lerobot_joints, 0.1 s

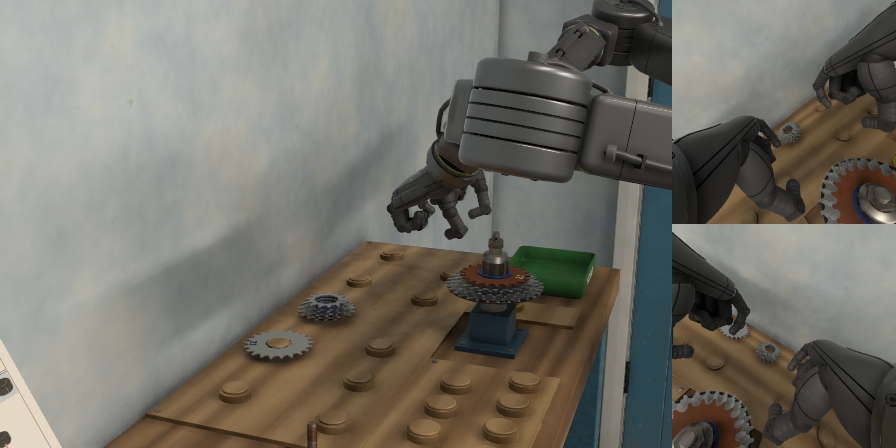R joints 112 38 -110 123 61 -61 101, 486 -43 147, -1 27 -96, 100 1 0, 30, tips 13 10 91, 13 69 91, 6 37 62, -8 34 55, -18 33 50. L joints 110 44 -108 122 66 -55 85, 487 57 149, -5 -26 -96, -98 17 1, 30, tips 13 -10 91, 13 -68 91, 5 -37 62, -8 -34 55, -18 -33 50. Torso joints 690. Base. Camera 155 1147 498, 37 -88 -28, -92 -39 -1
{"right_j1.pos": 111.5, "right_j2.pos": 38.3, "right_j3.pos": -109.8, "right_j4.pos": 123.4, "right_j5.pos": 61.3, "right_j6.pos": -60.6, "right_j7.pos": 100.8, "right_grip.pos": 37, "right_thumb_x.pos": 12.6, "right_thumb_y.pos": 10.1, "right_thumb_z.pos": 91.0, "right_index_x.pos": 12.9, "right_index_y.pos": 68.8, "right_index_z.pos": 91.3, "right_middle_x.pos": 5.7, "right_middle_y.pos": 36.5, "right_middle_z.pos": 62.2, "right_ring_x.pos": -8.1, "right_ring_y.pos": 33.8, "right_ring_z.pos": 55.2, "right_little_x.pos": -18.2, "right_little_y.pos": 33.1, "right_little_z.pos": 49.9, "left_j1.pos": 109.9, "left_j2.pos": 43.7, "left_j3.pos": -108.1, "left_j4.pos": 122.4, "left_j5.pos": 66.0, "left_j6.pos": -54.5, "left_j7.pos": 84.7, "left_grip.pos": 37, "left_thumb_x.pos": 13.2, "left_thumb_y.pos": -9.7, "left_thumb_z.pos": 90.8, "left_index_x.pos": 13.1, "left_index_y.pos": -68.1, "left_index_z.pos": 91.3, "left_middle_x.pos": 5.5, "left_middle_y.pos": -36.8, "left_middle_z.pos": 62.1, "left_ring_x.pos": -8.2, "left_ring_y.pos": -33.9, "left_ring_z.pos": 55.4, "left_little_x.pos": -17.7, "left_little_y.pos": -33.2, "left_little_z.pos": 49.9, "t1.pos": 690.3, "forward.pos": 0.0, "left.pos": 0.0, "turn_left.pos": 0.0}

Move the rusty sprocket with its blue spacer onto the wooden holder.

{"right_j1.pos": 113.3, "right_j2.pos": 40.5, "right_j3.pos": -109.0, "right_j4.pos": 133.7, "right_j5.pos": 60.7, "right_j6.pos": -65.3, "right_j7.pos": 107.0, "right_grip.pos": 37, "right_thumb_x.pos": 12.6, "right_thumb_y.pos": 10.1, "right_thumb_z.pos": 91.0, "right_index_x.pos": 12.9, "right_index_y.pos": 68.8, "right_index_z.pos": 91.3, "right_middle_x.pos": 5.7, "right_middle_y.pos": 36.5, "right_middle_z.pos": 62.3, "right_ring_x.pos": -8.1, "right_ring_y.pos": 34.2, "right_ring_z.pos": 54.8, "right_little_x.pos": -17.8, "right_little_y.pos": 33.2, "right_little_z.pos": 49.7, "left_j1.pos": 112.1, "left_j2.pos": 46.4, "left_j3.pos": -108.7, "left_j4.pos": 132.5, "left_j5.pos": 63.0, "left_j6.pos": -57.9, "left_j7.pos": 92.1, "left_grip.pos": 37, "left_thumb_x.pos": 13.9, "left_thumb_y.pos": -9.5, "left_thumb_z.pos": 90.7, "left_index_x.pos": 12.7, "left_index_y.pos": -68.1, "left_index_z.pos": 91.9, "left_middle_x.pos": 5.5, "left_middle_y.pos": -36.5, "left_middle_z.pos": 62.0, "left_ring_x.pos": -8.3, "left_ring_y.pos": -33.9, "left_ring_z.pos": 54.8, "left_little_x.pos": -17.9, "left_little_y.pos": -33.2, "left_little_z.pos": 49.3, "t1.pos": 690.5, "forward.pos": 0.0, "left.pos": 0.0, "turn_left.pos": 0.0}
